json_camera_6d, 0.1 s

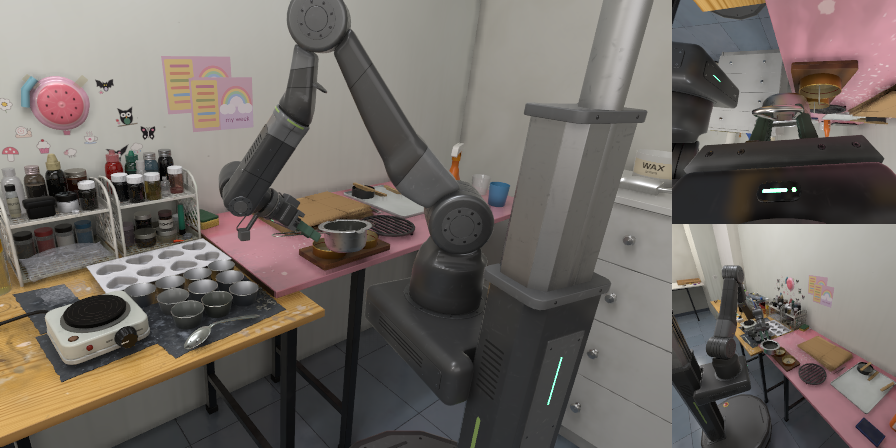R -60 25 1042, 67 50 55, -54 -19 82, 31. Base. Camera 1292, 5 -93 -36
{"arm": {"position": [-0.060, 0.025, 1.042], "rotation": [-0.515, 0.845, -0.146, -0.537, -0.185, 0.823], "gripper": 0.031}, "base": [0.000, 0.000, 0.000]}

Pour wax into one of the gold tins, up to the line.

{"arm": {"position": [-0.064, 0.020, 1.047], "rotation": [-0.456, 0.863, -0.218, -0.527, -0.064, 0.848], "gripper": 0.000}, "base": [0.000, 0.000, 0.000]}
